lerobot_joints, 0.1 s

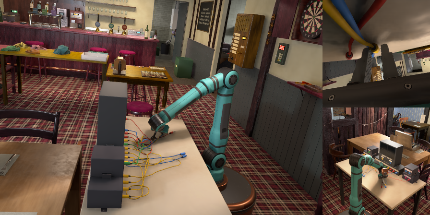R joints -8 -2 128 -38 95 142, 453 -83 19, -44 -69 -58, 85 -53 0, 17. Camera 1056 1527 767, -32 -89 -32, -95 30 12
{"j1.pos": -8.2, "j2.pos": -2.3, "j3.pos": 128.3, "j4.pos": -38.4, "j5.pos": 94.9, "j6.pos": 141.9, "grip.pos": 16}

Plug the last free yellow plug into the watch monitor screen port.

{"j1.pos": -8.3, "j2.pos": -2.2, "j3.pos": 128.3, "j4.pos": -38.4, "j5.pos": 94.9, "j6.pos": 142.0, "grip.pos": 0}
